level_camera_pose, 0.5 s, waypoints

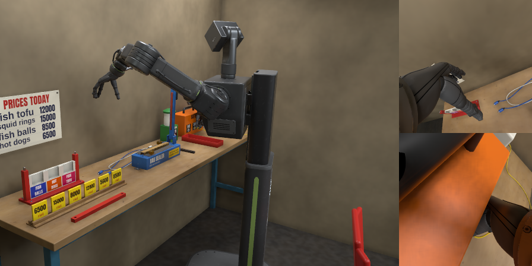R 9 580 2304, -27 90 -33, 50 43 75, 7, tips 12 29 105, 20 48 106, 6 48 105, -8 37 47, -19 35 42. L -390 273 1575, 0 100 0, 97 0 -25, 81, tips 13 10 103, 18 -89 104, 3 -90 105, -11 -90 102, -24 -88 86. Base. Camera 627, 1 26 97, 100 -4 0
R502645826473590467550543575007t500500500i500500500m500500500r500500500l500500500 L402568644500600500597500475081t500500500i500500500m500500500r500500500l500500500 B500500500

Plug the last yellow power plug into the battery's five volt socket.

R501645827472590468553543573000t507525490i498488495m499489495l500499501
